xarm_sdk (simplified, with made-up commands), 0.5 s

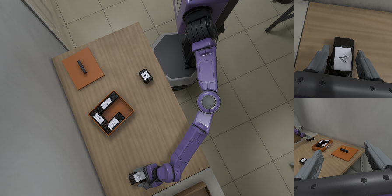R 498 -144 292, 45 89 -9, 89 -45 2, 94. L 403 833 49, 69 14 -71, 20 -98 0, 61. Base. Camera 345 643 1118, -3 -18 -98, -99 12 0
right.set_servo_cartesian([497.5, -143.9, 292.2, 168.6, -84.7, 74.6])
right.set_gripper_position(850)
left.set_servo_cartesian([402.7, 832.6, 48.8, -180.0, -44.9, 11.6])
left.set_gripper_position(554)
base.move(0.0, 0.0, 0.0)

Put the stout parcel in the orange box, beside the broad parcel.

right.set_servo_cartesian([497.5, -144.1, 292.2, 168.5, -84.7, 74.7])
left.set_servo_cartesian([402.8, 832.4, 50.1, -179.9, -44.9, 11.5])
left.set_gripper_position(412)
base.move(-0.1, 0.0, 0.0)
